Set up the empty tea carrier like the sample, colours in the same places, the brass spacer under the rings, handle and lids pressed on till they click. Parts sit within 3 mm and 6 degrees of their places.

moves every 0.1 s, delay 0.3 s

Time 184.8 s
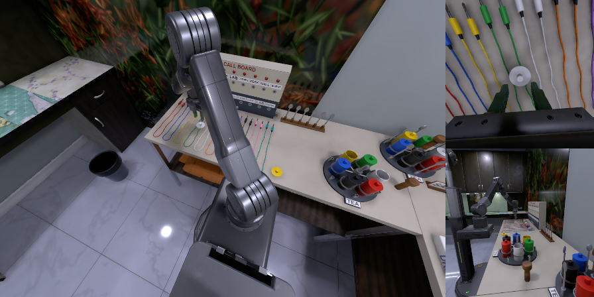C555 R464658415500600500583500444041e482534351

R502499498
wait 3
R501507499
R500516499
R500524499
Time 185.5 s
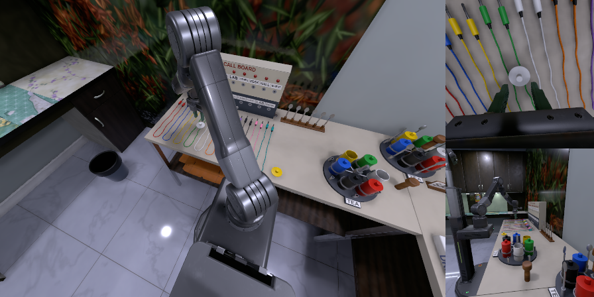C555 R464658415500600500583500444041e482534351

R500526499
R501522499
R501514499
R500507499
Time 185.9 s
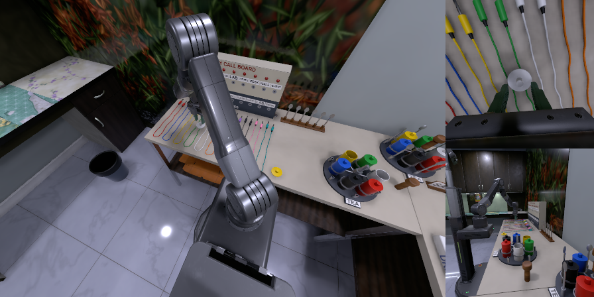C555 R464664415500600500583500444041e481537354

hold
hold
R501498499500500500467
hold
